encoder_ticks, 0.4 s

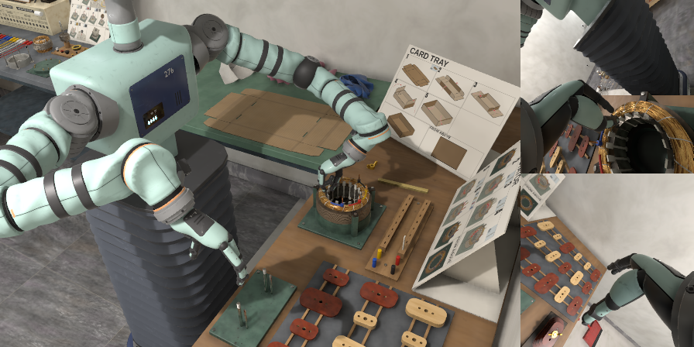R joints 51 88 -35 120 98 -86 74, 457 -324 1166, 0 0 -100, 100 0 0, 81, tips 13 -10 103, 18 89 104, 3 90 105. L joints 46 46 -49 77 142 -110 -64, 412 203 920, -7 -8 -99, 64 76 -10, 2, tips 12 -28 104, 13 -48 105, 6 -37 59. Torso joints 344. Base. Camera 835 -728 1765, -45 65 -61, 85 52 -7
2633,3052,1653,3414,3160,1070,2885,81,13,-10,103,18,89,104,3,90,105,2573,2577,1491,2929,3659,796,1315,2,12,-28,104,13,-48,105,6,-37,59,344,0,0,2048

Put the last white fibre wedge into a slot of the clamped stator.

2634,3052,1653,3414,3160,1069,2885,81,13,-10,103,18,89,104,3,90,105,2610,2589,1503,2905,3682,810,1361,6,13,-26,104,13,-53,106,6,-37,62,344,0,0,2048
